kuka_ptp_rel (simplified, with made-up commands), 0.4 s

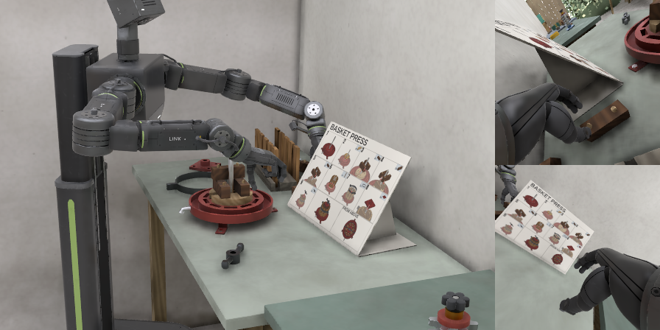R joints 84 90 -89 117 90 -33 4, 491 -330 229, 20 19 -96, 89 38 26, 59, tips 12 4 105, 20 75 105, 6 75 106, -9 34 55, -18 33 50. L joints 75 38 -91 56 123 -56 -57, 610 211 82, -13 -7 -99, -47 88 -1, 34, tips 12 -16 104, 19 -63 105, 6 -62 105, -8 -34 56, -18 -33 50. Torso joints 699. Base. Camera 625 -2110 847, -10 95 -31, 99 11 1

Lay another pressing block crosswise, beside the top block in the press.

R: GRIP(58.8)
L: PTP_REL {A1 -0.11, A2 -0.29, A3 -0.57, A4 -0.56, A5 0.65, A6 0.34, A7 -0.64}
L: GRIP(35.7)
L: SET_thumb({thumb_x -0.1, thumb_y 1.7, thumb_z 0.0})
L: SET_index({index_x 0.0, index_y -1.5, index_z 0.0})
L: SET_middle({middle_x 0.0, middle_y -2.2, middle_z 0.0})
